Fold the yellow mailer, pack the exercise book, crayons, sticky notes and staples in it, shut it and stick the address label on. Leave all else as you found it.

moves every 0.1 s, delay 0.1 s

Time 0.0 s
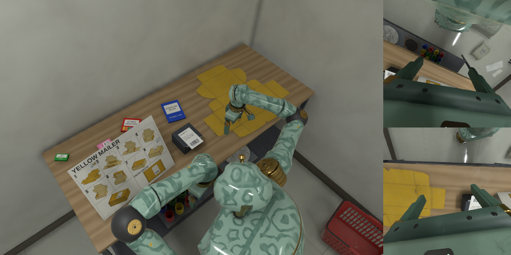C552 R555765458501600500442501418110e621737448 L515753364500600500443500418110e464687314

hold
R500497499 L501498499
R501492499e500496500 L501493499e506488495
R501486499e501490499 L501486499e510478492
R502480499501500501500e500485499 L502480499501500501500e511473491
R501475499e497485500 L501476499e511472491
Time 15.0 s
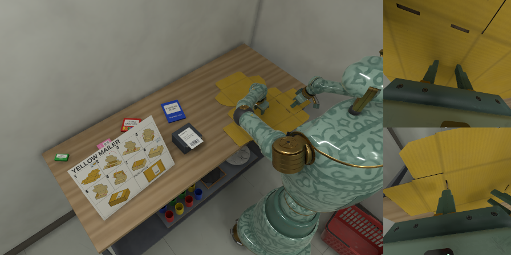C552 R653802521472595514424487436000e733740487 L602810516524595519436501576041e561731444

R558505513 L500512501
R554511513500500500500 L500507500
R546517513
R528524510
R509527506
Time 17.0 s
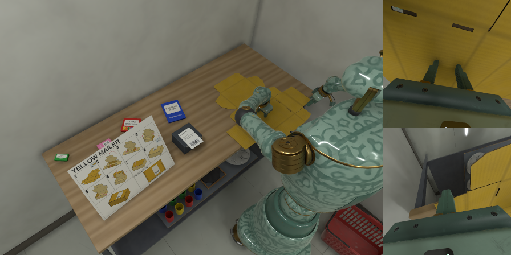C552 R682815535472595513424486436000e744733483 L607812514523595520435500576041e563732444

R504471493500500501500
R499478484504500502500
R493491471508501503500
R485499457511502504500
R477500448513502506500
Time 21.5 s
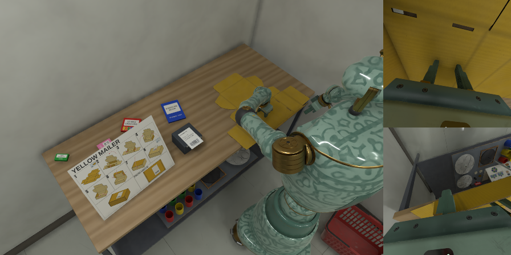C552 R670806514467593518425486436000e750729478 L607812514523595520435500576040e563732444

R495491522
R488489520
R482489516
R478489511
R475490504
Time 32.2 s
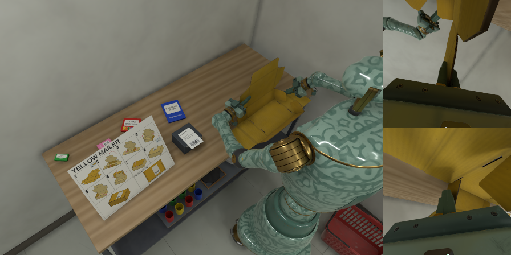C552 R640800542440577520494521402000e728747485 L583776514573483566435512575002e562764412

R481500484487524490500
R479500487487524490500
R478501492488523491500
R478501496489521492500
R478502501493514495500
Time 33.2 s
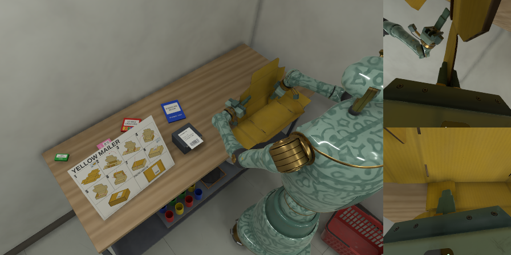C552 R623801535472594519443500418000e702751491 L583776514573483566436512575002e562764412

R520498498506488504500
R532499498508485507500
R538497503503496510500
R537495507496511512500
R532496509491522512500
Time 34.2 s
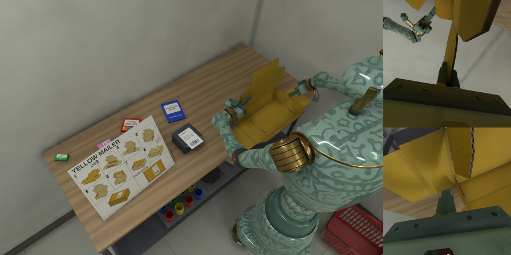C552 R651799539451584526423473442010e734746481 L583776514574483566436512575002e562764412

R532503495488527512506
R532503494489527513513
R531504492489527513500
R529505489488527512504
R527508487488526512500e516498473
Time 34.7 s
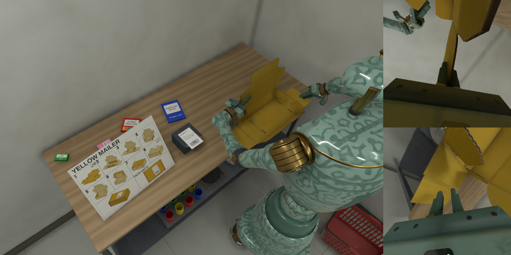C552 R669800537448578534416446493019e748742469 L583776514574483566436512575002e562764412

R525512486489526513504
R524519486489527513500
R522524485489527512503
R519526485489525511500
R516524486491521510500
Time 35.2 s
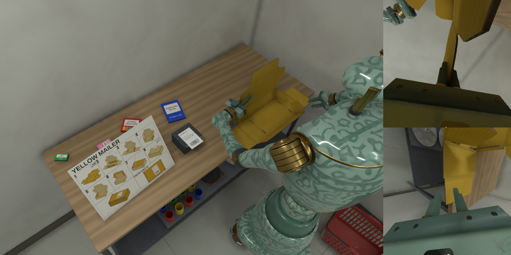C552 R682808530449574543440433544030e753745453 L583776514574483566436512575002e562764412

R510515491495513506500
hold
hold
hold
hold
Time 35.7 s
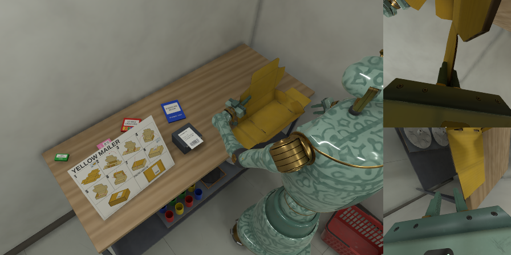C552 R687815526452574547457433560030e752749444 L583776514574483566436512575002e562764412

R501515506
R501530514
R495528520
R489518522500500500505
R489504519499500500500
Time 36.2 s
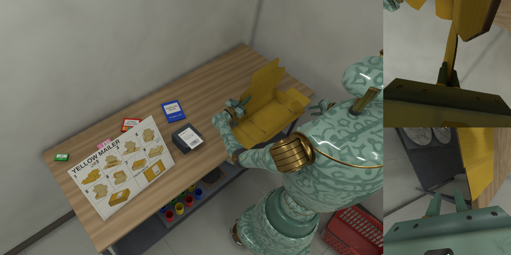C552 R686824531451574547457433560030e747753449 L583776514573483566436513575002e562764412

R492493514497502500515
R497482505495505501500
R499475498492507502519
R500472493490509502500
R498473490488510501511
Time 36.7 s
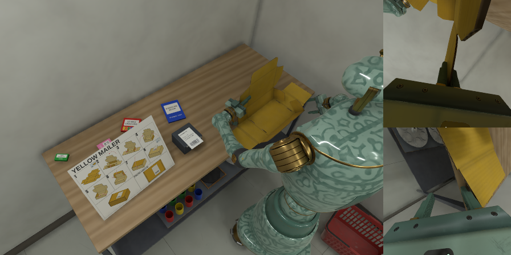C552 R683819536453576544462437568068e745754454 L583776514573483566435512575002e562764412

R496473489489510499500
R494474488491510497509
R492476486493509496500
R490477486494508495507e497502504
R488479485495507494500
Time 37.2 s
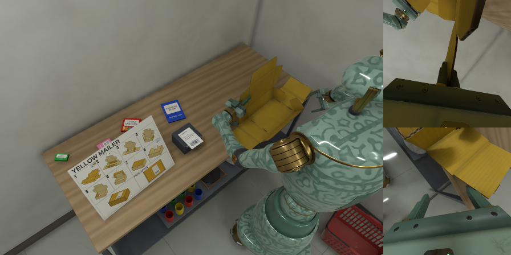C552 R680806530463585538474451583088e747751455 L583776514573482566435512575002e563764412

R486480484497506494506
R484483482500503496500
R482485481504499498504
R480488480509495500500
R478490481512492501500
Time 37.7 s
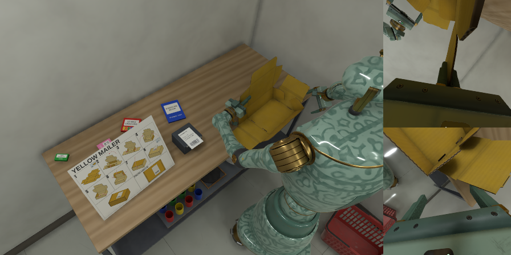C552 R673796522474588540478454586105e745753456 L583776514573483566435512575002e563764412

R476492483511492501500
R475494488508492501500
R476495500505491499500
R477495513503489497493 L501501499
R478496518503487496500 L503501496502500503500
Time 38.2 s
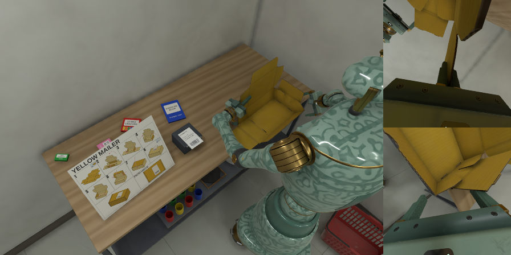C552 R661792515466580550467441573105e741758452 L583776514573483566435512575002e562764412

R479497517504484496491 L507500491505501505500e498504491
R482499510505480495500 L509501489506501506500
R486500502504477492500 L509501489506501506500
R490501496503476490500 L506502493
R492503494502476488500 L503503496
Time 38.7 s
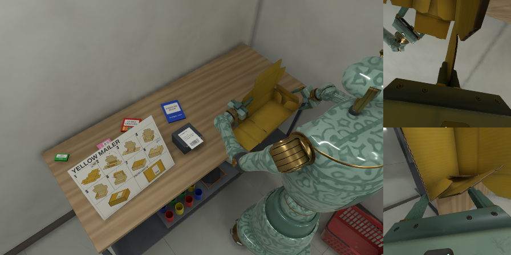C552 R651791522460581543440441554095e736756465 L586775511574483565434501575002e563767407

R494507493501476486500
R496511493501477484500
R499515493501479482500
R502517493501480481490
R504518496503480482500
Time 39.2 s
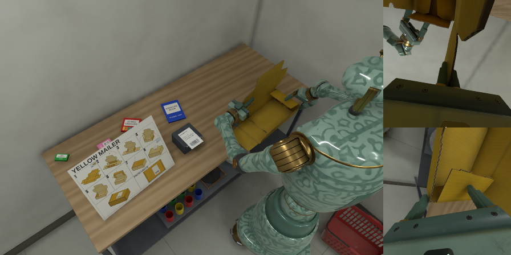C552 R649795518468590530410461520094e733752475 L587775510575483564435500576002e563767407

R504519499504478484483
R503520502505476487500
R504525506505475489484
R500530511504473490500 L499503500
R500501502500500500500 L500501502
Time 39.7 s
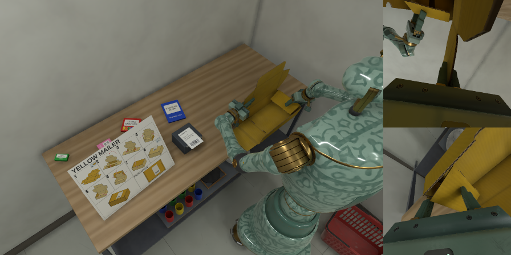C552 R647798520473592529405479479060e730750480 L587775510575483564435500576002e563767408

R504501499498512500504
hold
hold
R500502501500501498500
hold
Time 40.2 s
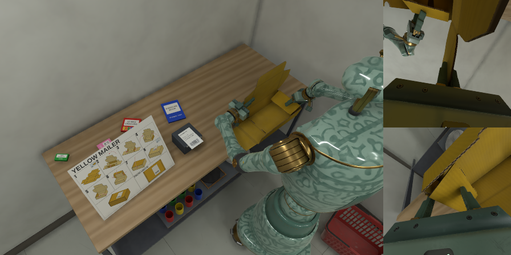C552 R647797520472592529405478478062e730750480 L588775510575483564435500576002e563767408

R502502501500503499513
R506501499498510497500
R509500496495518496513
R510500494494522496500
R509500492494523496512
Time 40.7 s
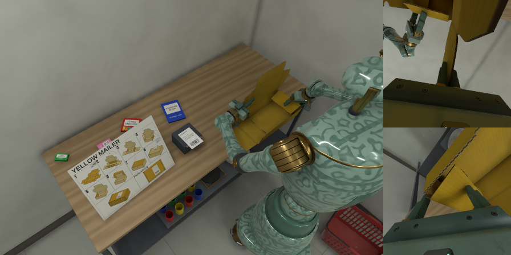C552 R649797519479594528402481491089e729751480 L588775510575483564435500576002e563767407

R508501490494523496500
R505501490493523498496
R500501492494522501500
R495501494495520504492
R492500501498511505500
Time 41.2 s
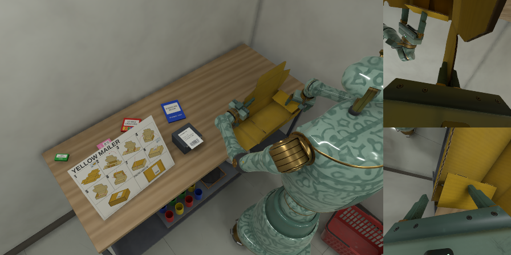C552 R651797514492597523407484532097e724754480 L588775510575483564435501576002e563767408

R491500507502501505494
R491499511504494505500
R491498511505492505500
hold
R497499502501498502500
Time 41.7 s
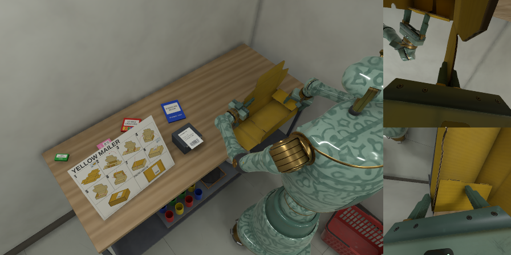C552 R647796517483595526409475534084e723755480 L587775510575483564435500576002e563767407

hold
hold
R499499499501500503500 L502501499
R499498499502500507500 L503501498
R499497499502499509500 L503501497
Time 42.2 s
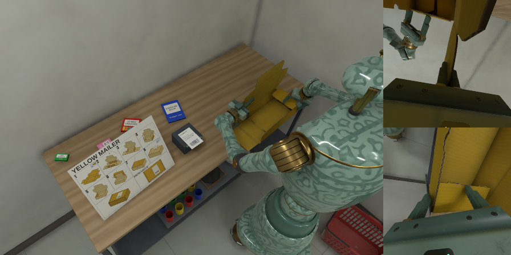C552 R647796518481594527409472531084e724754479 L587775510575483564435500576002e563767407

R500496499502499509503 L503501497
R500496499503499508500 L503501498
R500497500503500507500 L503501498
R500498500501500505500
hold
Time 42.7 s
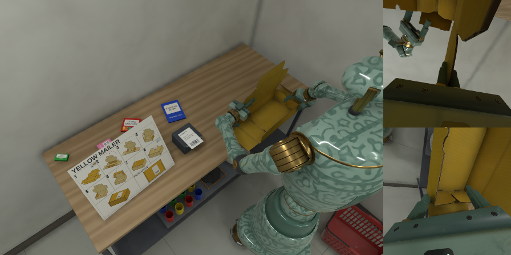C552 R647795518467589531414458529087e732753475 L588775509575483564435500576002e563768406

hold
hold
hold
hold
R503499496505489503492
R506499492509477505480
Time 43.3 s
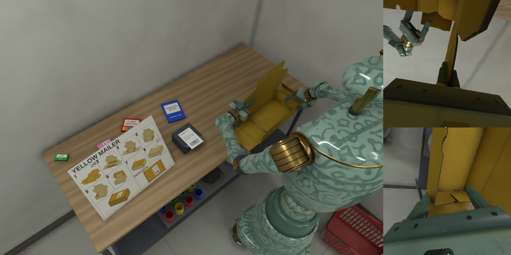C552 R647794518464588531414456527087e732753474 L588775509575483564435500576002e564768406

R508499491509472505500
R507499492508472503493
R506500493507471501500
R506500493506471499500
R507500494505471498500
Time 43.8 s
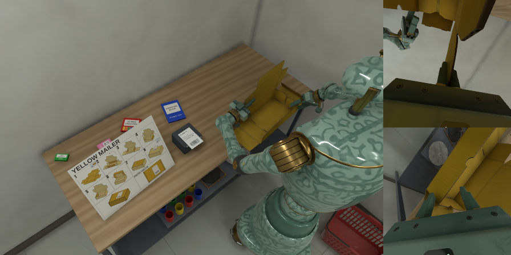C552 R651794513446582519417451475060e745742473 L588775509575483565435500576002e564768406

R507500495505471498495
R506501495506470498500
R505501495506471496491
R506503499508478491500
R506506502512487486488
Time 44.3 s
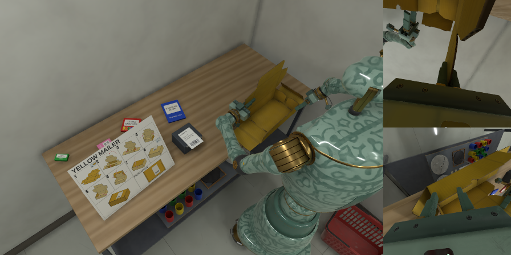C552 R654795511446584499439460432046e747735478 L588775509574483565434500576002e564768406

R506509505516497482500
R506509508517506482500
R507506508512516487500e489516497
R508503508507523493517
R511503510503518497500
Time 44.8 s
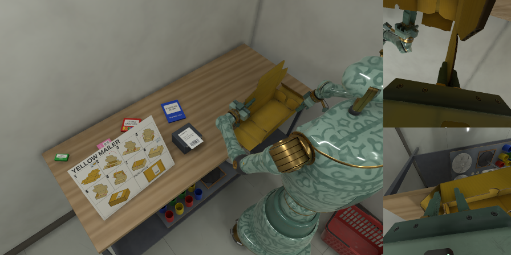C552 R658798514472593522427494432037e742739480 L588775509575483564435500576002e564768406

R513503512500508500529
R513503513499499502500
R512503512499495502515
R507501507
hold
